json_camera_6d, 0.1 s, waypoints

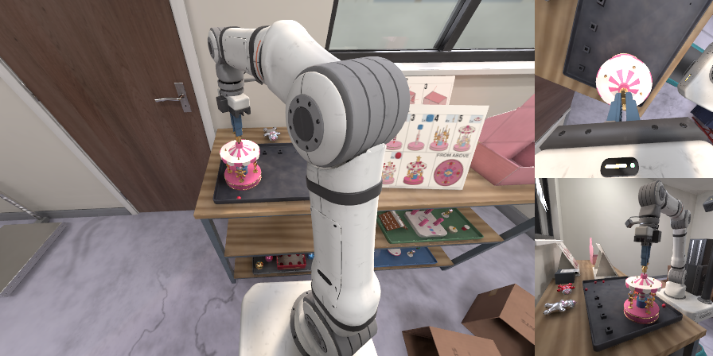R -96 -153 578, 0 70 71, 56 59 -58, 7. Base. Camera 518, 0 -71 -71
{"arm": {"position": [-0.096, -0.153, 0.578], "rotation": [0.830, -0.398, 0.391, 0.558, 0.593, -0.580], "gripper": 0.007}, "base": [0.000, 0.000, 0.000]}

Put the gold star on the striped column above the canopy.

{"arm": {"position": [-0.097, -0.150, 0.581], "rotation": [0.833, -0.397, 0.386, 0.554, 0.594, -0.583], "gripper": 0.000}, "base": [0.000, 0.000, 0.000]}
